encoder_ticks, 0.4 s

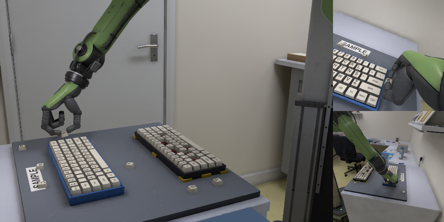R joints -57 88 66 11 134, 311 -665 45, 11 25 -96, 72 -69 -9, 4, tips 18 32 106, 18 58 109, 7 43 69, -10 41 61. Torso joints 790. Base. Camera 1009 -76 364, -88 -38 -28, -40 92 1
1397,3046,2800,2175,3568,4,18,32,106,18,58,109,7,43,69,-10,41,61,790,0,0,2048

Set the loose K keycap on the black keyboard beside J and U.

1439,3061,2942,2060,3544,1,17,33,105,19,54,106,7,43,68,-10,41,60,790,0,0,2048
